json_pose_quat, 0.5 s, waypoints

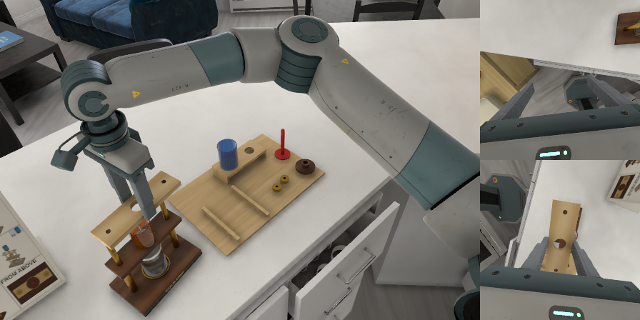R 668 -119 288, 0 0 -100, 100 -6 0, 55. L 589 260 276, 0 0 -100, 0 -100 0, 128. Base. Camera 230 130 829, 43 -58 -70, -84 -54 -7
{"right": {"position": [0.668, -0.119, 0.288], "rotation": [0.000, 0.728, 0.685, 0.000], "gripper": 0.055}, "left": {"position": [0.589, 0.260, 0.276], "rotation": [0.000, 1.000, 0.001, -0.001], "gripper": 0.128}, "base": [0.000, 0.000, 0.000]}

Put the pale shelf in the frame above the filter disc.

{"right": {"position": [0.701, -0.121, 0.282], "rotation": [0.000, 0.731, 0.683, -0.001], "gripper": 0.047}, "left": {"position": [0.590, 0.260, 0.276]}}
